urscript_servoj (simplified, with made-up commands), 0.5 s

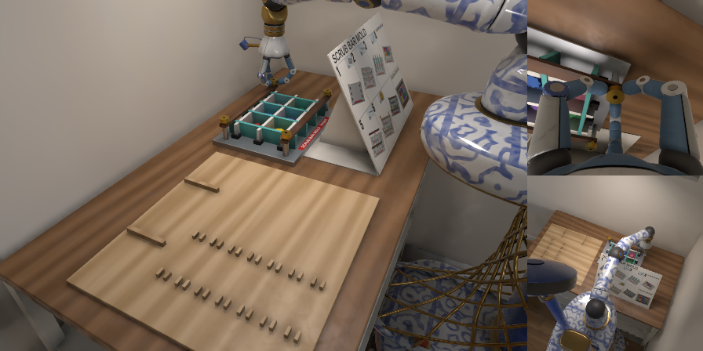R joints -8 77 -53 46 55 74 71, 689 -108 69, 1 1 -100, -17 -99 -1, 25, tips 0 -21 133, 18 10 133, -18 11 133. Torso joints 574. Base. Camera 173 880 522, 40 -71 -59, -88 -48 -2
servoj([-0.1375, 1.3483, -0.9246, 0.8022, 0.9539, 1.2926, 1.2353])
rq_move(210)
set_thumb([0.000, -0.021, 0.133])
set_index([0.018, 0.010, 0.133])
set_middle([-0.018, 0.011, 0.133])
set_torso([0.574])
set_base([0.000, 0.000, 0.0000])

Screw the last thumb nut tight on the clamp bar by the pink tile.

servoj([-0.1227, 1.3421, -0.8889, 0.7870, 0.9178, 1.2916, 0.8677])
rq_move(204)
set_thumb([0.000, -0.022, 0.133])
set_index([0.019, 0.010, 0.133])
set_middle([-0.020, 0.011, 0.133])
set_base([0.000, 0.000, 0.0001])
